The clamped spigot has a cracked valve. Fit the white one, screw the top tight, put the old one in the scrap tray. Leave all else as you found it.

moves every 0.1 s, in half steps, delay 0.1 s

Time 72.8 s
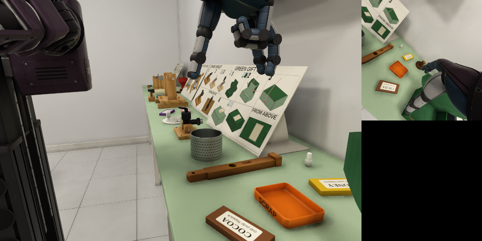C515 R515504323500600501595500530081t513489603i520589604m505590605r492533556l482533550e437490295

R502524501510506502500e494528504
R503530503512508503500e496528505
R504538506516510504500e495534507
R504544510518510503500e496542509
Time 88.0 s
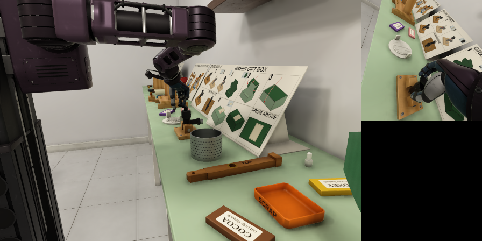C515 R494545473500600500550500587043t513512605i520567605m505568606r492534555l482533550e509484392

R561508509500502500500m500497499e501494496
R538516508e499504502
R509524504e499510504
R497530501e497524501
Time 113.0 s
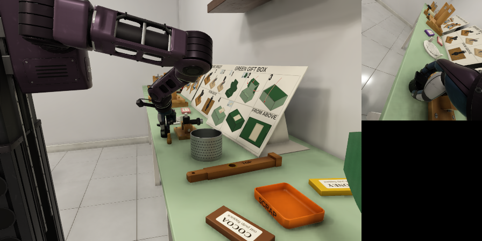C515 R480569470500600500514500599031t513516605i520560605m505561605r492534555l482532550e507498392

Rt500504499i499499500m500498499
Rt501514497i499497499m500495498r500500498l500501498
Rt501518497i499495499m500493498l501500498
R497486501t501516497r500500497e503484503
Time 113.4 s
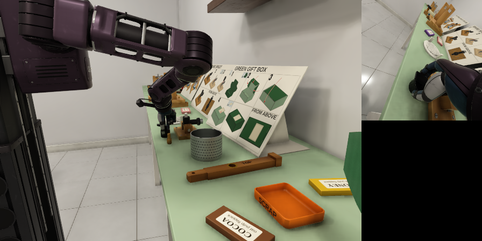C515 R480569470500600500514500599030t513517604i520559605m505560605r492534555l482533549e507498392

R497464501i499493499m500492498l501500498e507464503
R499436502m500491497r500500498
R502410501r500500498l500500498
R510402502t500515496r500500498l500500498
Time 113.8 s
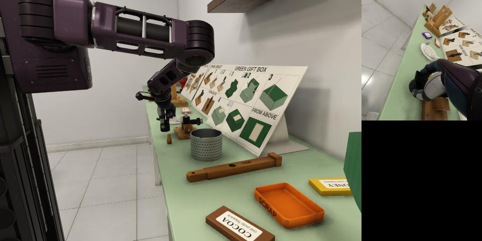C515 R480561470500600500514500599029t513518604i520559605m505560605r492534552l483533547e508492392

R524410505t500516496i499492498m499490497r500500498
R548434508t501518495i499491497r500500498l500500498
R574458514500498500500t501519495m499489496r500500498e500442494
R587478515l500501498
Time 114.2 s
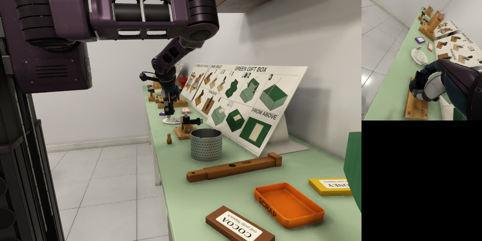C515 R487545471500600500514500599028t513518604i520558605m505560605r492533550l482533545e509478390

R582492515500498500500t501520495r499501498
R559502513
R532510511l500501499
R512514509
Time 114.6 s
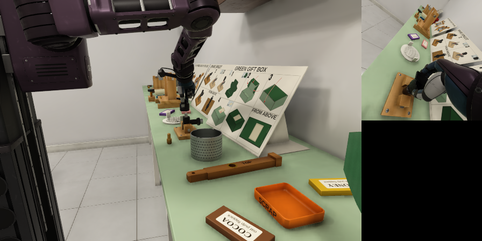C515 R501544473499600500513500599028t513518604i520558605m504560605r491534548l482534543e509472390

hold
Rr500501500l500501500
hold
hold
R497510501
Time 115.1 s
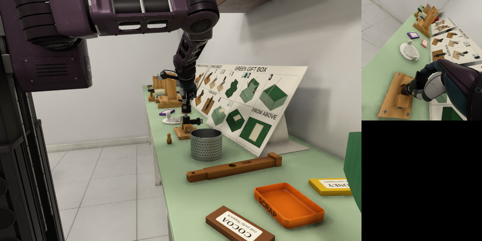C515 R502545474500600500513500599028t513518604i520558605m504560605r491535547l482535543e509473391

R497522503r500501499
R495526502
R497522503
R497516501
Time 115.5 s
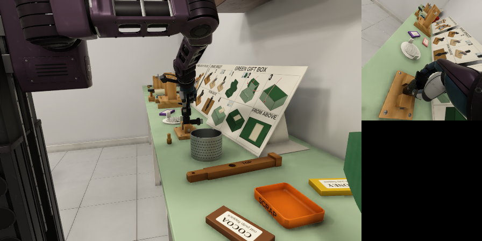C515 R502549474500600500513500599028t513518604i520558605m504560605r491536547l482535543e509476392

R497512501
hold
hold
R498500499
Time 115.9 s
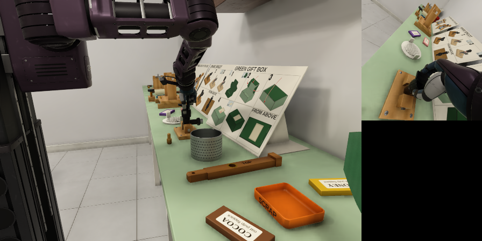C515 R502550475500600500513500599028t513519604i520558605m504560605r492536547l482535543e509477392

R498496499
R498494499
hold
R496498499
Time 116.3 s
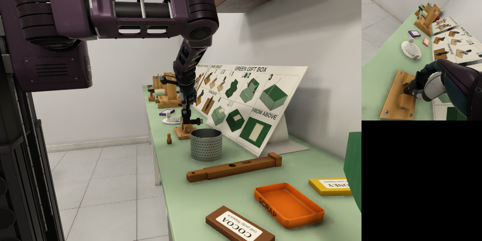C515 R502550474500600500513500599028t513518604i520558605m504560605r492536547l482535543e509477392

R496504500t500520494
R497508501
R497508501
hold
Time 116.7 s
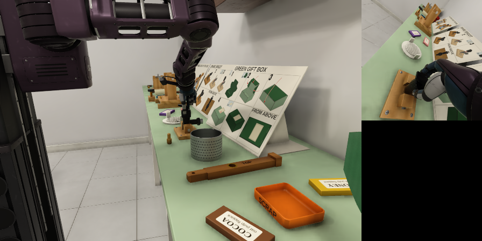C515 R501551474500600500513500599028t512519604i520558605m504560605r492536547l482535543e509478392

R497502501
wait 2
Rt500510498i499496499m501494498
Rt500500501i500500501m500499500
Rt500498500i500502500m500502500
Rt500496500i500504500m499504500
Rt500495500i500506500m500506500r500500501l500500501
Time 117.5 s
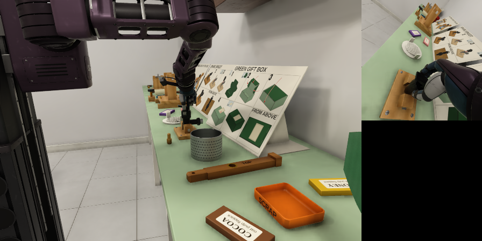C515 R501551474500600500513500599032t512516605i520559605m504561605r492536547l482535543e509478392

Ri500506500r500497503l501498504
Rt501498500r500498505l500499503
Ri500502500m501501500r500499503l501498504
R493486502m501500500r500500502l500500503
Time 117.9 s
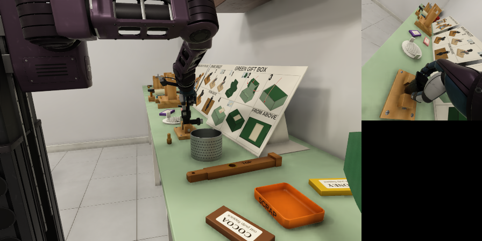C515 R501551474500600500513500599041t512512605i520566605m504566605r492534550l482534546e509478392

R485462505500498500500r500501503e497466507
R474456516l500500501
R464472531r500501503l500500501
R472492549500498500500r500500502
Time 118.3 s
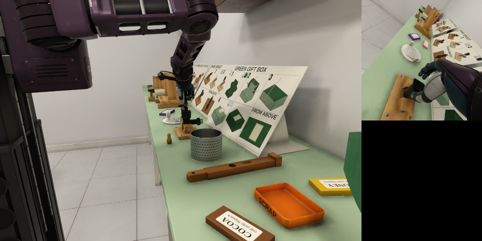C515 R498546476500600500512500599041t513512604i520566605m505566605r492534553l482534549e509474393

R496498565500496500500
R528500560
R553500540501496498500t500503500r500499501
R566500507t499504500
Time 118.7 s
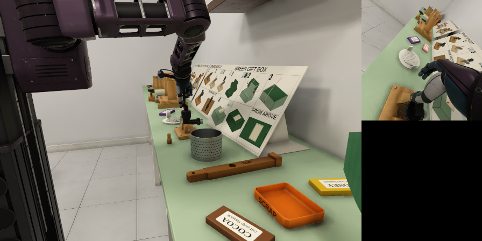C515 R499545487499600500510500599044t514510605i520566605m505566605r492534555l482534549e505474402

R563500471501498498500t498504500
R542500443500498500500e519496445
R509502428500496500500l501499501e519480441
R472500435t498499499e514474448
